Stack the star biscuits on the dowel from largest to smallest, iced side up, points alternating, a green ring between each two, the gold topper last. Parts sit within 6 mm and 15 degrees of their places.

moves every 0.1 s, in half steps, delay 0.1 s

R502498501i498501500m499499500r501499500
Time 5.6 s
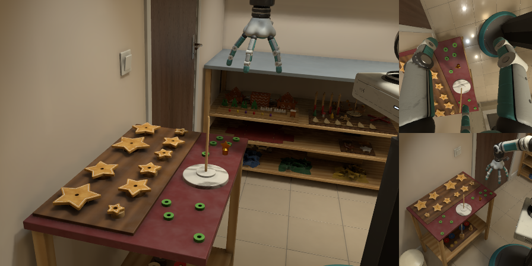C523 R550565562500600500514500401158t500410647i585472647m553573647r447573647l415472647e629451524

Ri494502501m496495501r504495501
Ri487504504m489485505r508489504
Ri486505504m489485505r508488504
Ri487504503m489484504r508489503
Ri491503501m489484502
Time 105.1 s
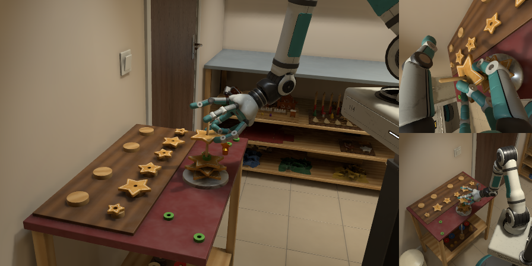C523 R514605505421554470562568461076t500407646i534487649m494492630r478528649l414472647e581472508

R503546499
R501536498
R503528499
R503518499
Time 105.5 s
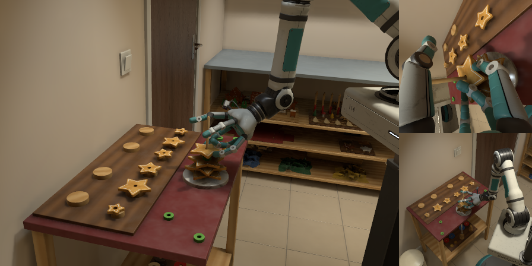C523 R514616505421554470562568461076t500407646i534487649m494492630r478528649l414472647e575482514

R503512499
hold
hold
hold
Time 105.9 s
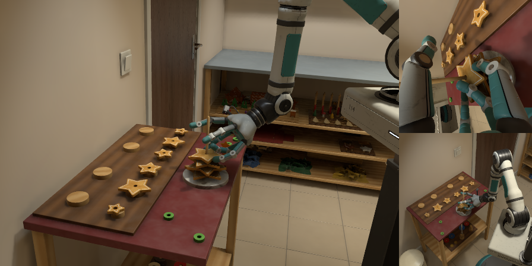C523 R514618505421554470562568461076t500407646i534487649m494492630r478528649l414472647e574484515

Ri507498500m496494490r496506500
Ri510497500m494491487r494509500
Ri511496500m494492487r493509500
Ri506498499m496495489r496505499
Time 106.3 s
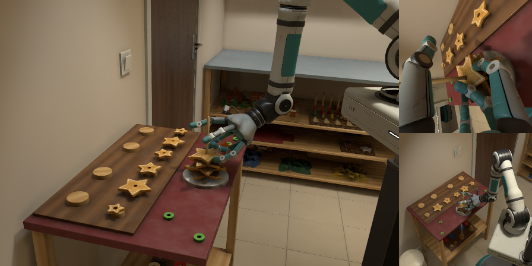C523 R514618505421554470562568461083t500407646i538486649m491488623r476531649l414472647e574484514

Ri500501499m498497492r501500499
Ri497502498m499498493r503498498
Rm499499494
Rm500499494
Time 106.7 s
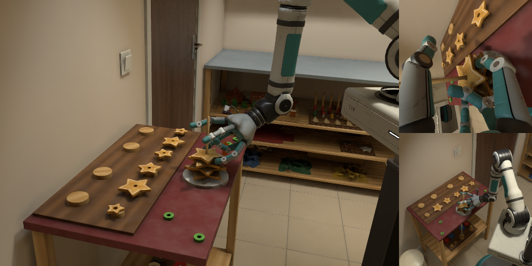C523 R514618505421554470562568461090t500407646i542486648m487482611r474535648l414472647e574484514

Rm500500494
Rm500500494
Rm500500494
Rm500500494
Rm500500494
R500486500m500501494
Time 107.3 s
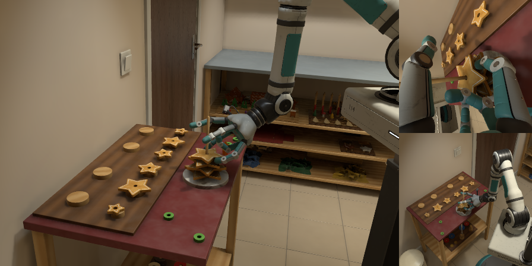C523 R514618505421554470562568461089t500407646i541486647m487482601r475534647l414472647e574484514

R502468501501498498500m500501495
R502450501m501501496
R501436503500498496500
R498422503502498492500
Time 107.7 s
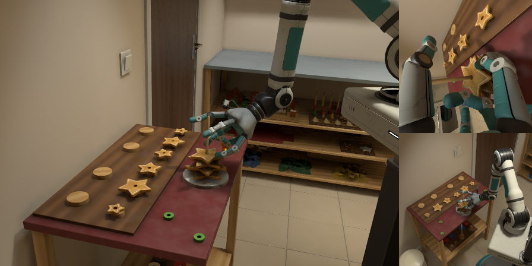C523 R514612505422555470562568462089t500407646i541486647m487483594r475534647l414472647e577478512

R492412502504496490500
R484418488504494490500
R475432475504494490500
R466450456504496490500
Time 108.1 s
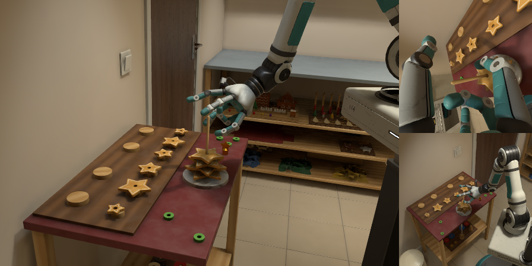C523 R512595505426560469568565465088t500407646i541486647m488483593r475534647l414472647e588463500

R459466440504496490500
R456488426505494491500
R457508420505494491500
R467532419502496492500
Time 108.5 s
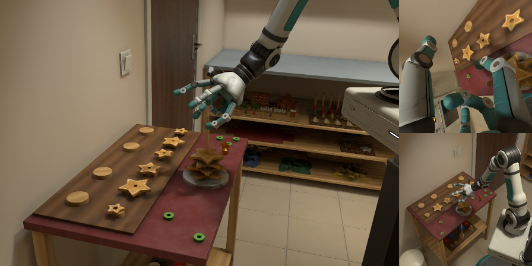C523 R502589490433567469574560470088t500407646i541486647m488483593r475534647l414472647e589458486

R475552422502496492500
R484568427504496493500
R489576430503498495500
R492582436503498495500
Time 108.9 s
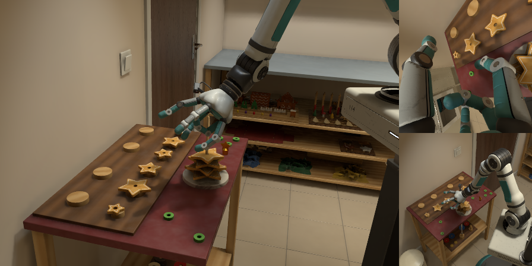C523 R497599475438572469578556474088t500407646i541486647m488483593r475534647l414472647e579463482

R494584440503498495500
R494580445502498497500
R494572449501498498500
R495560459
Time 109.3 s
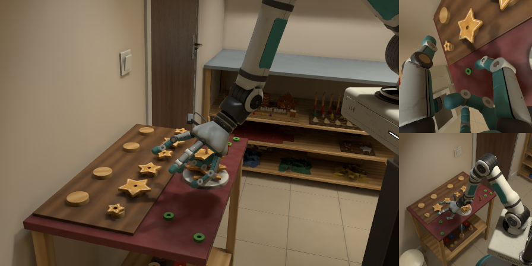C523 R495618462441575469581554476088t500407646i541486647m488483593r475534647l414472647e565474477

R497546470
R498530480500500500500
R500516488
R500506496
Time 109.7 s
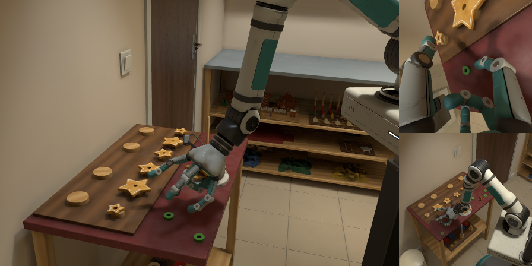C523 R494629454442575469581553476088t500407646i541486647m488483593r475534647l414472647e557483472

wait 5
R501498503
hold
hold
hold
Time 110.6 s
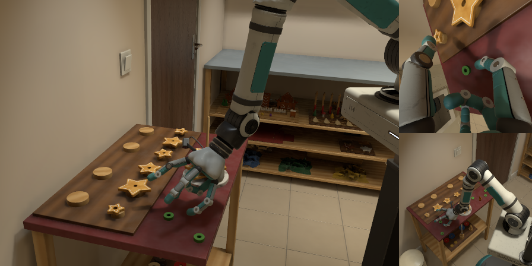C523 R494630454442575469581553476088t500407646i541486647m488483593r475534647l414472647e556484472

Ri491504500r506493501
hold
Ri490503500r506492500
Ri490503499r506491499
hold
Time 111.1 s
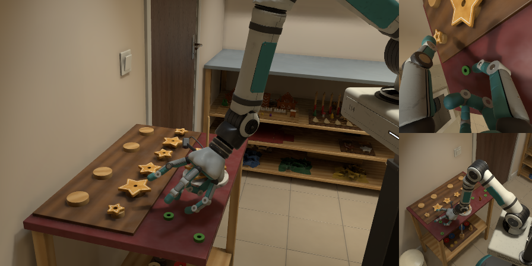C523 R494630454442575469581553476082t500407646i532490647m488483593r480527648l414472647e556484472

hold
hold
hold
hold
R490504494
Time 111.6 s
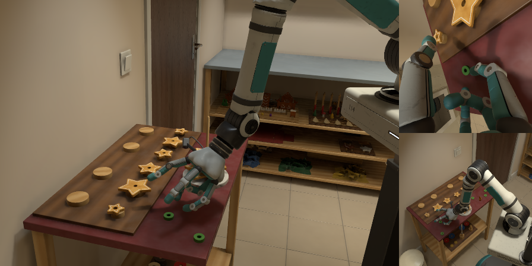C523 R494630454442575469581553476078t500407646i526492646m488483593r484521647l414472647e556484472

R477510488
R473516486
R477518488
R486518492
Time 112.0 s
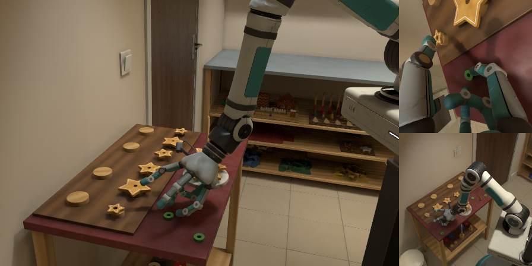C523 R489632451442575469581553476078t500407646i526492646m488483593r484521647l414472647e554487470

R493512496
R498506499
hold
hold
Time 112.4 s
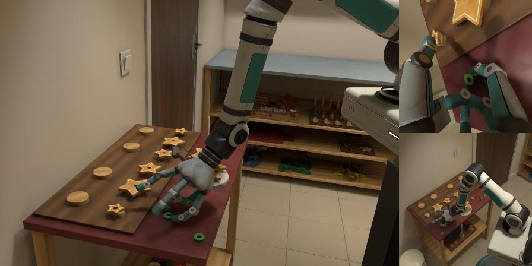C523 R487635450442575469581553476078t500407646i526492646m488483593r484521647l414472647e552490469

R502498501
Ri493503500r505494500
hold
Ri493502500r505494500
Ri492502500r505493499
hold
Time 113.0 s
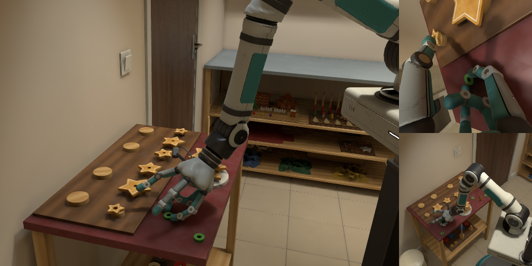C523 R487635450442575469581553476073t500407646i520494647m488483593r488516647l414472647e552490469

hold
hold
Ri497502499r502498500
Ri496503499
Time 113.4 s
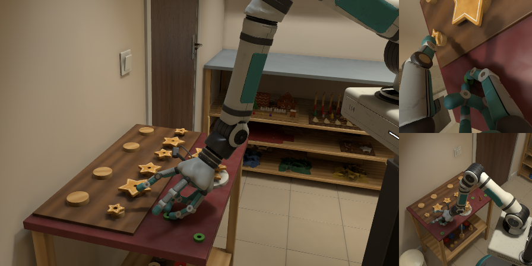C523 R487635450442575469581553476070t500407646i515495647m488483593r491512647l414472647e552490469

Ri495504498r503497500
Ri494505498r504497499
Ri494505496r505497497
Ri494505496r507497496
